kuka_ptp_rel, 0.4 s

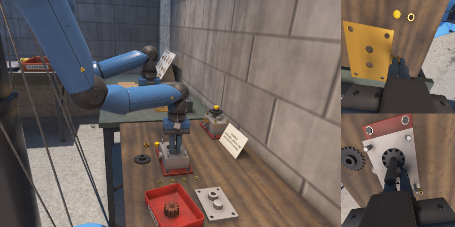R joints -27 13 75 0 -88 -60, 466 -18 68, 0 0 -100, 100 -5 0, 13. L joints 4 -5 113 0 -108 -94, 401 237 166, 0 0 -100, -100 0 0, 4. Torso joints 823. Base. Camera 257 -781 517, 22 91 -36, 97 -22 4

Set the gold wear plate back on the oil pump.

R: PTP_REL {A1 0.02, A2 0.15, A3 -0.41, A4 0.04, A5 0.16, A6 -0.04}
R: GRIP(28.1)
L: PTP_REL {A1 0.01, A2 0.05, A3 -0.08, A4 0.00, A5 0.01, A6 -0.01}
L: GRIP(0.0)
